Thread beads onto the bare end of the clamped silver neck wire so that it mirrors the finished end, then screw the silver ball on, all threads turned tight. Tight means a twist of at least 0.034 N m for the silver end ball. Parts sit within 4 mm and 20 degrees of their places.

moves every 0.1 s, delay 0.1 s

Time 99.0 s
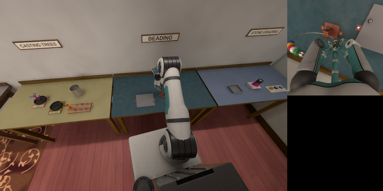C554 R546714430529596504421521558021t500482647i517494647m511516647r489515647l482494646e533584354

Ri495502500r503496500
Rt500504500i495502500m496495499r503495500l504502500
R501499499t500500499i494502500m496495499r503495500l504502500
Rt500500499i499500499m499499499r501499500l505502500
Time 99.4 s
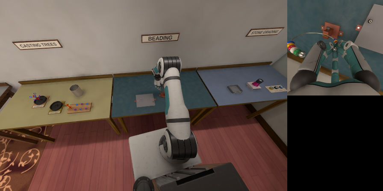C554 R546714430529596504421521558012t500486648i513496647m508511647r492512647l486495647e532584354

Rt500506497i495502496m497495496r503496496l504501497
Rt500510496i490503493m494492494r506492494l508502494
Rm494491494r506492494l508503494
Rt500507497i491502496m495493496r505493496l507502496
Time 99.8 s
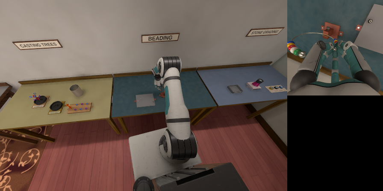C554 R546714430529596504421521558010t500487647i512496647m507510647r493511647l487496646e533583354

Ri492502496
hold
Rm495492495
hold
R500499499502507500500
R500499499505518501500t500507496i491503495r505492495
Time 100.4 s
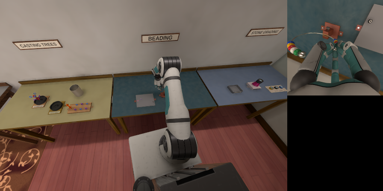C554 R546714430529596504421521558009t500487647i512496647m507510647r493511647l487496646e533583354

R500499499509530502500m494492495l508502496
R501499499513541502500t500508496
R501499499514547502500r505491494l509502495
R500499499514549502500t500509495i490504494m493491493r506490493l510502494
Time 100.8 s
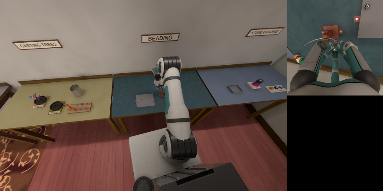C554 R546714430529596504452511587009t500487647i512496647m507510647r493511647l487496646e533583353

R500499499515549502500m493490493
R500499499515549501500r507489493
R501498499515549502500t500508496
R501498499515549502500
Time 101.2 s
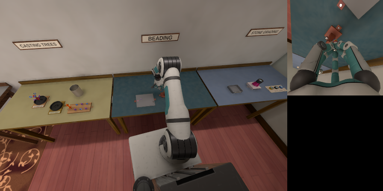C554 R546714430529596503523490597009t500488647i511496646m507510647r493511647l487497646e532584354

R501499499515549502500
R500499499515549502500
R501498499515549501500i491505494m491491493r506488492l510499495
R501498499515549501500
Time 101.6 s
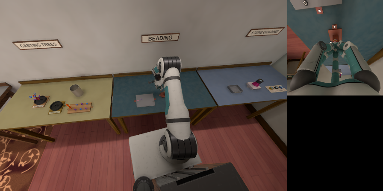C554 R546714430528596503581474552009t500489646i511496646m508510647r493512647l488498645e533584354

R501499499515549502500t500507497m490490492r506487492
R501499499515549502500
R501498499515549501500
R500498499515549501500i489505494l508500497
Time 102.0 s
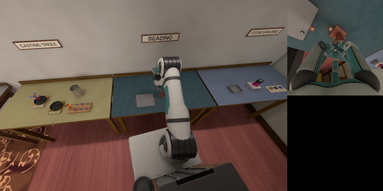C554 R546714430528596503594473478009t500488647i512497647m508511648r493511647l488496645e533584354

R500499499514544501500
R501499499512536501500
R501499499508525501500
Rt500505497i491504495m493491494r503491495l503500499
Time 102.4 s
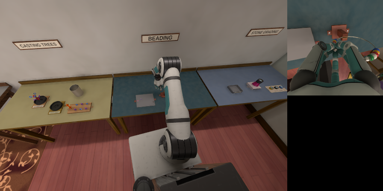C554 R546714430529596504561485422009t500488647i513497647m507511648r493511647l489496645e533584354

R500499499501503500500
Rt500506497i491505494m492491493r504491495l504500498
Ri490505494
Rt500503499i495503497m496495497r502495498l502500499
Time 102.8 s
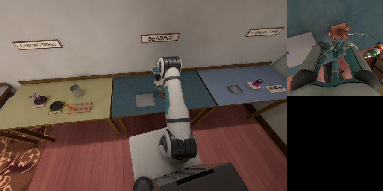C554 R546714430528596504552488416010t500488647i513496648m508511648r493511647l488496645e533584354

Rt500499500i500500501m500500501r501500500l500500501
Ri501500500m500501500r500501500l499500500
Rm500500499r499500499
Rt500499500i501500499m500500499r499500499l499499500
Rt500498500m500501499r499501500l498499500
Rt500494499i505498499m503504499r497504499l495498500
Rt500495499i504498499r496503500l495498500
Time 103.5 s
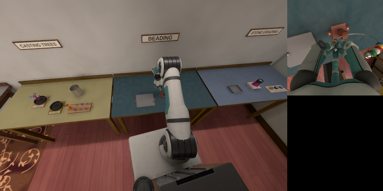C554 R546714430529596504552488416014t500485647i515496648m509512648r493513647l487495646e533584354

Rt500497500m502503500r497502500l496499501
Ri501499500m500501500
Rl500500501
Ri499500500
R501499499498494499500
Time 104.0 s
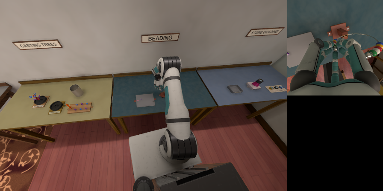C554 R546714430529596504552488416022t500481647i519494647m511516647r489515646l482494647e533584354

R501499499495482499500
R500499499491470499500
R501499499488461499500
R501499499487456498500
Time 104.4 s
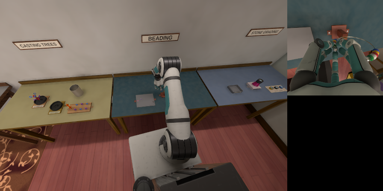C554 R546714430529596504571481432022t500481647i518494647m511515647r489515646l483494647e533584354

R501499499486454498500
R500499499486453498500
R500499499486453499500
R500499499486454499500
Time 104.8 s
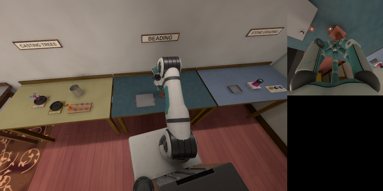C554 R546714430529596504596471497022t500481647i518494647m511515647r489515646l483494647e533584354

R501499499486454498500
R501499499486453498500
R501499499486453498500
R501499499487458499500
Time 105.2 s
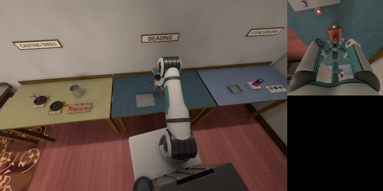C554 R546714430529596504573476564022t500481647i518494647m511515647r489515646l483494647e533584354

R500499499489466499500
R500499499493477499500
R500499499497489499500
hold
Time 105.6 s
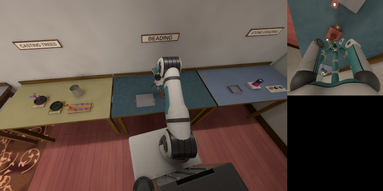C554 R546714430529596503531487594022t500481647i518494647m511515647r489515646l483494647e533584354

hold
Rt500503500i498501500m499498500r501499500l502501500
Rt500506500i495502500m497495500r502496500l505502500
Ri495502500
Rt500506499i494502499m496495499r503496500l505502499
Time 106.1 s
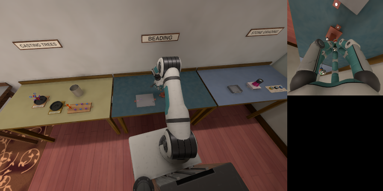C554 R546714430529596503528488595018t500484647i516495647m510514647r490514647l484495647e532584354

Rt500506499i494502499m496495499r503496500l506502499
Rt500501499i498500499m499498499r501499499l502501499
Rt500504497i494502496m496495496r503496496l506502496
Rt500507495i490503493m493491493r506492493l511503493
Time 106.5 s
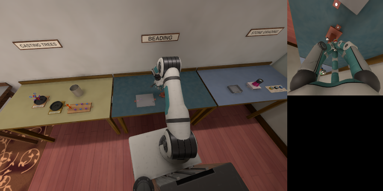C554 R546714430529596503528488595011t500487648i512496648m508511648r491512647l487496648e532584354

Rt500508496i489504494m493490493r507491494l512504493
hold
Ri491504495r506492495
Rt500507496
R501499499501502501500
R501499499504511501500
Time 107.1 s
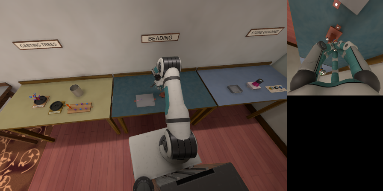C554 R546714430529596503529488595009t500488646i511496646m508510647r492511646l488496646e532584354

R501499499507523501500
R500499500510535501500
R500499500513543502500i490505494m491491493r504490494l511501494
R500498499514546502500
